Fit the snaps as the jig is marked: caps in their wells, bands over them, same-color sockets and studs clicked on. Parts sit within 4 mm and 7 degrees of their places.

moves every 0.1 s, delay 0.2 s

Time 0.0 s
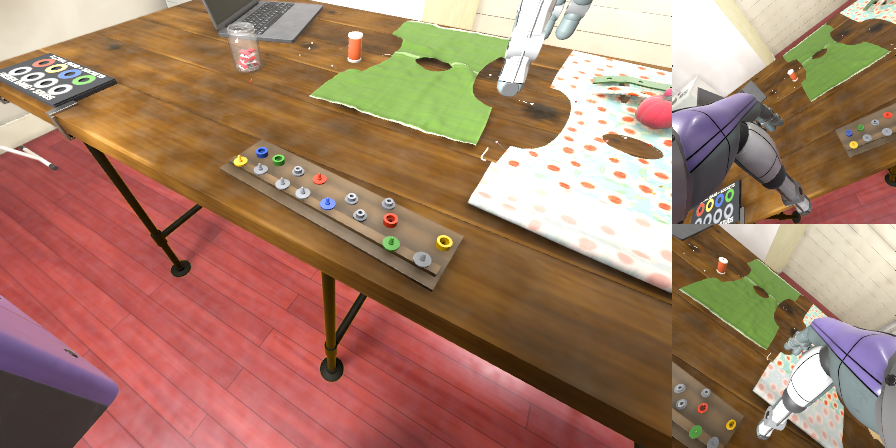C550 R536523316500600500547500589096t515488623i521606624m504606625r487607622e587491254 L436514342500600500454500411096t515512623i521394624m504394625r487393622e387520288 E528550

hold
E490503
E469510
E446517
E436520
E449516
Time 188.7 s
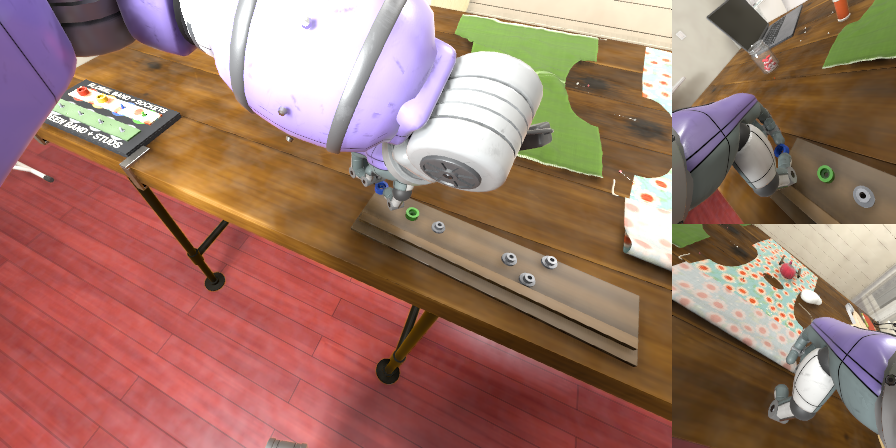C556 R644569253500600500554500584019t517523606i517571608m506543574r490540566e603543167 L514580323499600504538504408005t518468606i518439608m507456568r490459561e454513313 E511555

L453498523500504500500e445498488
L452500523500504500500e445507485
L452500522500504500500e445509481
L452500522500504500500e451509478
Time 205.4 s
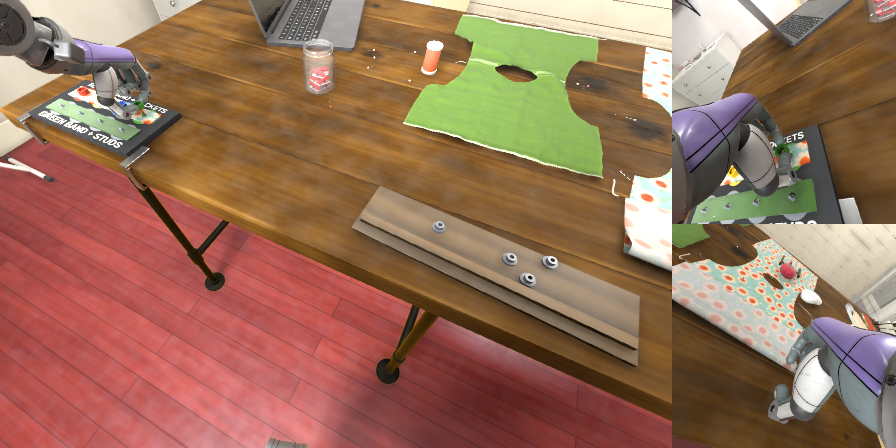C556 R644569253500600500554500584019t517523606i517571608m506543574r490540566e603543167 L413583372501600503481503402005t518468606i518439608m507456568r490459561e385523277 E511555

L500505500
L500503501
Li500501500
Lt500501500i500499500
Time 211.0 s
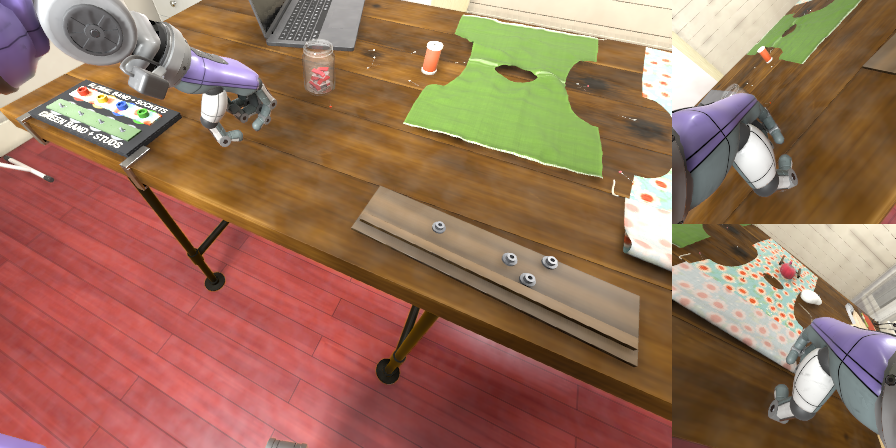C556 R644569253500600500554500584019t517523606i517571608m506543574r490540566e604543167 L467577346502600503428503430009t517470607i518436608m506457575r490460566e390518284 E511555

L548500476500516500500
L549500477500516499500
L549500477500515499500e532493524
L548500476500515500500
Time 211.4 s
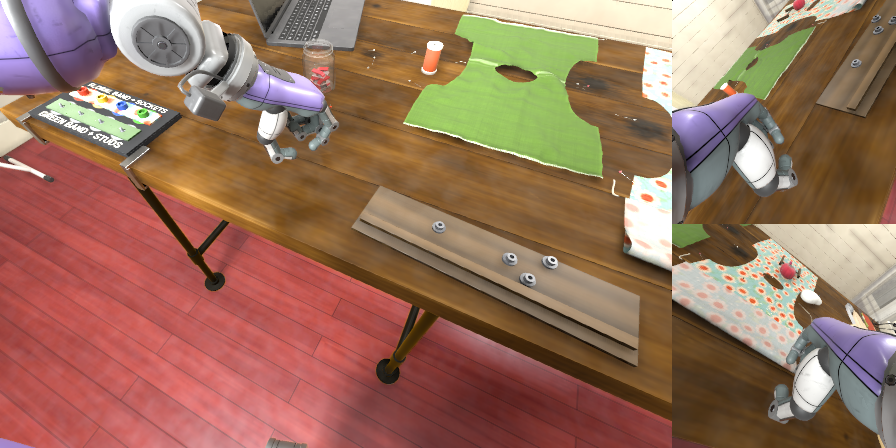C556 R644569253500600500554500584019t517523606i517571608m506543574r490540566e604543167 L491577335502600502412503452009t517470607i518436608m506457575r490460566e399515293 E511555

L548500476500516500500
L548501477499516499500
L549502477500516499500e543500520
L548504477500515500500e543499517
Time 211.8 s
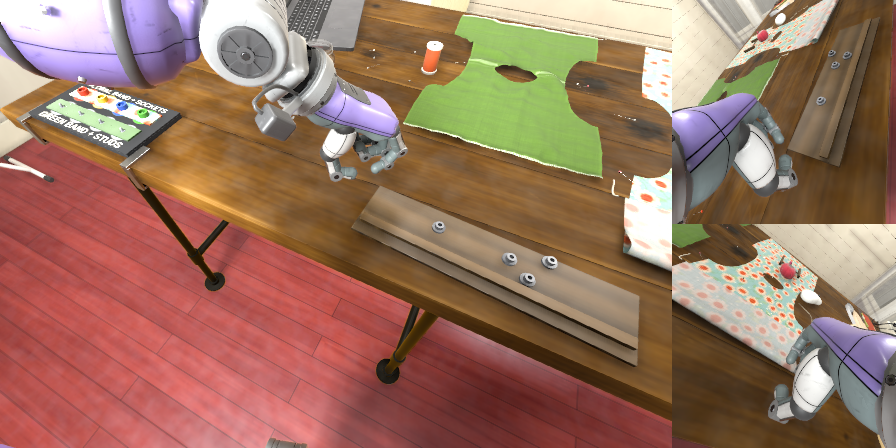C556 R644569253501600500554500584019t517523606i517571608m506543574r490540566e604543167 L512577324503600501403503475009t517470607i518436608m506457575r490460566e414513303 E511555

L544510479500514500500e542505515
L536516482500512499500e535510512
L522516489500508499500
L508516496
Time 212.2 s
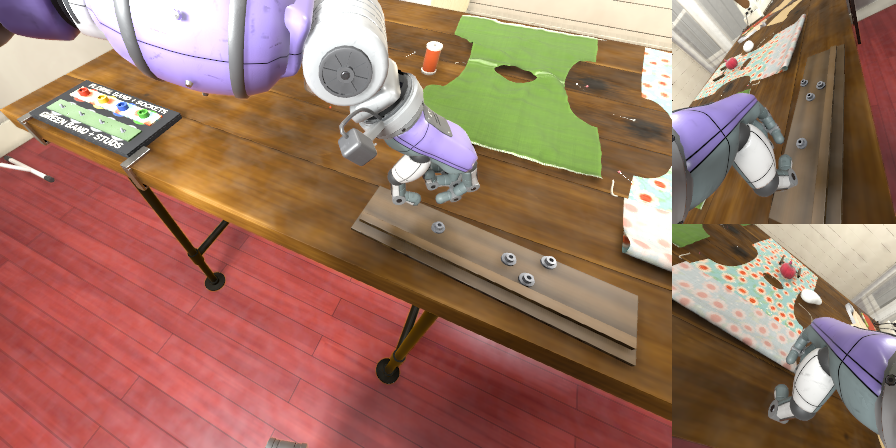C556 R644570253501600500554500584019t517523606i517571608m506543574r490540566e603543167 L532580315503600500400503496009t517470607i518436608m506457575r490460566e432515311 E511555

L502508500
L500504500
hold
hold
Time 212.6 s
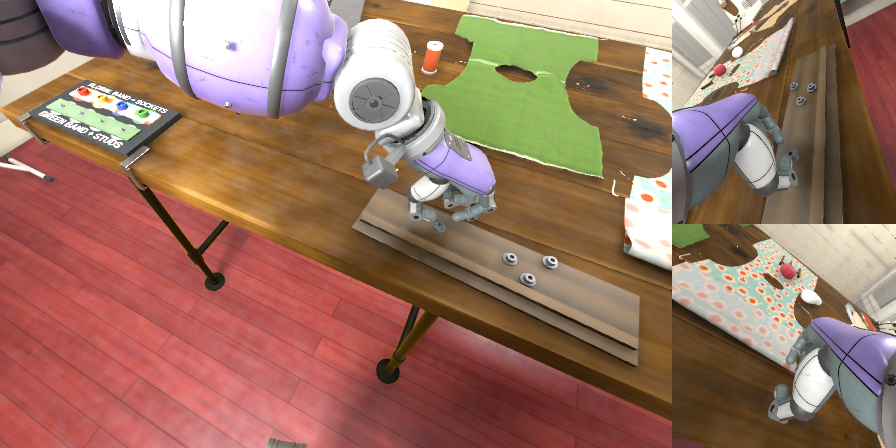C556 R644569253500600500554500584019t517523606i517571608m506543574r490540566e604543167 L536585313503600500400503501009t517470607i518436608m506457575r490460566e439518313 E511555

L498502498500501500500
L497505497
L498507498
L499508499
